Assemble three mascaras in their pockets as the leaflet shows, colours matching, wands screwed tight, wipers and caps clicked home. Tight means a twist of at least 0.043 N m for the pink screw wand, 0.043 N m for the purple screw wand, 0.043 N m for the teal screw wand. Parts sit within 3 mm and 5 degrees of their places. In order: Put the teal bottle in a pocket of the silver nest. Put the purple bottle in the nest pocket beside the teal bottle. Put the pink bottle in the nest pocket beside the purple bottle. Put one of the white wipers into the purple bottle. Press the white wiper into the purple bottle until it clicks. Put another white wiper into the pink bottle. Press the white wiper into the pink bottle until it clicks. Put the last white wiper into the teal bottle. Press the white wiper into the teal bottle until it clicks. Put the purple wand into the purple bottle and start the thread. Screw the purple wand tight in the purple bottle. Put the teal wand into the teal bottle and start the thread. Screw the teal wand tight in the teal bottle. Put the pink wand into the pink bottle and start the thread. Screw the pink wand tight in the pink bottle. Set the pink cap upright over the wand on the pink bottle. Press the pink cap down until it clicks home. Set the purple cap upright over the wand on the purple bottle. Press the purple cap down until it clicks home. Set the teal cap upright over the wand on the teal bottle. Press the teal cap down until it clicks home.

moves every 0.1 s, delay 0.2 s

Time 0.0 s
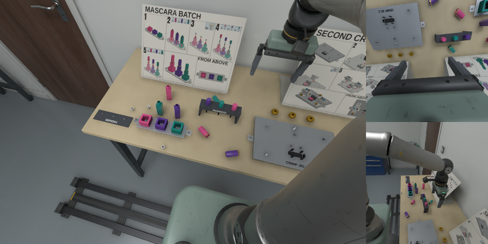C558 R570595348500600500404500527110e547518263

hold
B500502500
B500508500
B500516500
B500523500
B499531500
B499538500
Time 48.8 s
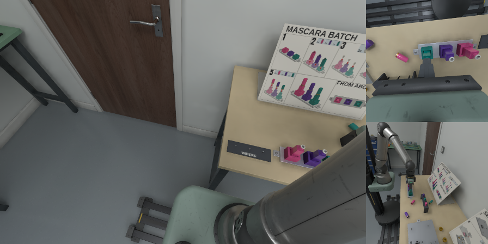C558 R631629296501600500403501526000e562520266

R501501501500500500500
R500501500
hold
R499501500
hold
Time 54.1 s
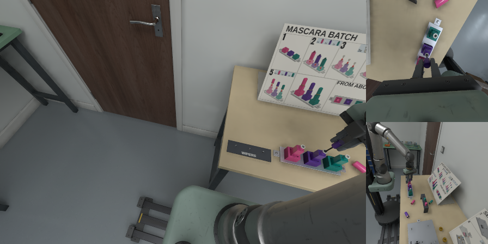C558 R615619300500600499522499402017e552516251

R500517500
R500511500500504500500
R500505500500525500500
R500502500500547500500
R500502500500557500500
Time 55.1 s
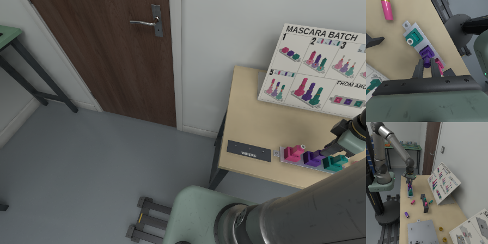C558 R615629300500600500420500440017e556517256

R499502500500559500500
R500502500500560501500
R500502500500560501500
R499502500499559500500
R499502500500559500500
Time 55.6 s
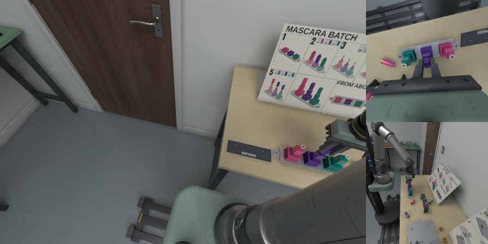C558 R615629300499600501411499546017e556517256

R500502500500559500500
R500502500500560501500
R500502501500560500500
R499502501500559500500
R500502500500559500500
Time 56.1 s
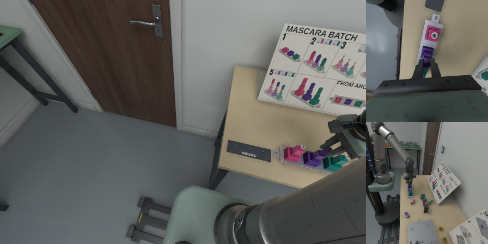C558 R615629300500600501503499600017e556517257

R500502500500559500500
R500502500500559500500
R500502500500560500500
R500502500500560500500
R500502500500559500500
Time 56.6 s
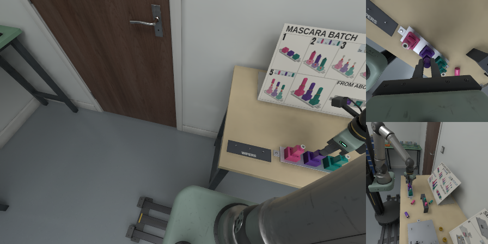C558 R615629300500600500591500541017e556517257

R500502500500555500500
R500502500500534500500
R500501500500512500500
hold
hold
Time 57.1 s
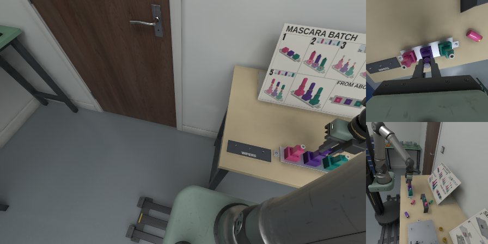C558 R615629300500600500591500458017e555517257

R500501500500500500510
hold
hold
hold
R500500500500496500500
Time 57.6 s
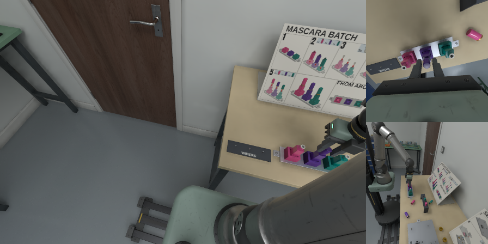C558 R615629300500600500590500457027e555517258

R500499500500476500500
R500498500500454500500
R500499500500445500500
R500500500500443500500
R500500500500442500500
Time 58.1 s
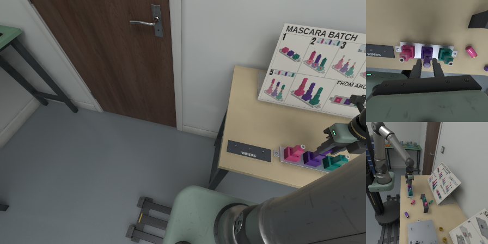C558 R615629300500600500600500502027e555517257

R500500500500442500500
R500500500500443500500
R500500500500443500500
R500500500500443500500
R500500500500443500500
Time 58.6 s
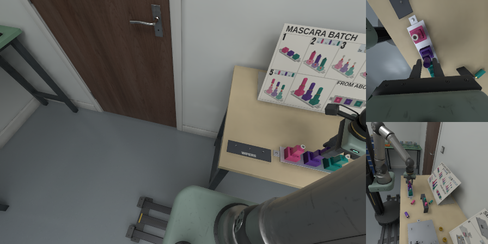C558 R615629300500600500544500590027e556517257

R500500500500442500500
R500500500500442500500
R500500500500443500500
R500500500500443500500
R500500500500442500500
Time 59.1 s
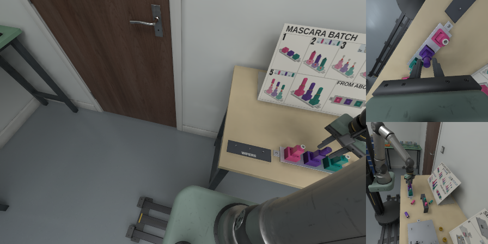C558 R615629300500600500440499580027e556517256

R500500500500443500500
R500500500500443500500
R500500500500442500500
R500500500500443500500
R500500500500443500500
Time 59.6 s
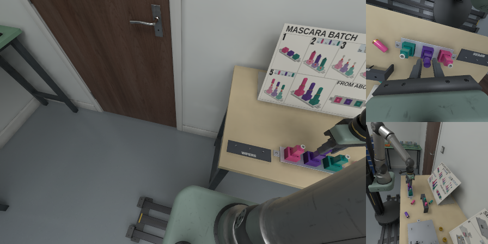C558 R615629300499600500401500484027e556517256

R500500500500443500500
R500500500501442500500
R500500500501442500500
R500500500500447500500
R500500500500467500500
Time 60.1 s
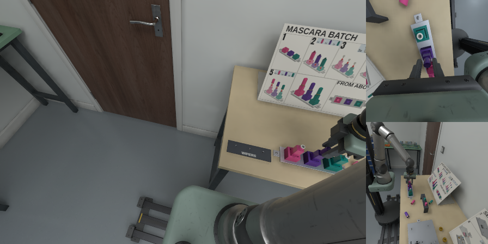C558 R615629300499600500469500405027e557517256

hold
R500500500500498500500
hold
hold
R500500500500501500484
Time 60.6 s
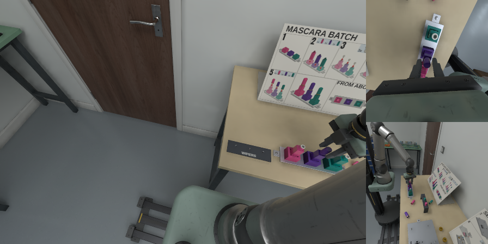C558 R615629300499600500510500400027e557517256

hold
hold
hold
R500500500500504500500
R500500500500524500500
R500500500500547500500
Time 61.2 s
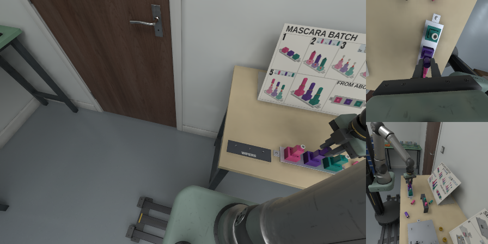C558 R615629300499600500509500400017e557517256

R500501500500557500500
R500501500499558500500
R500501500499559500500
R500501500500559500500
R500501500500559500500
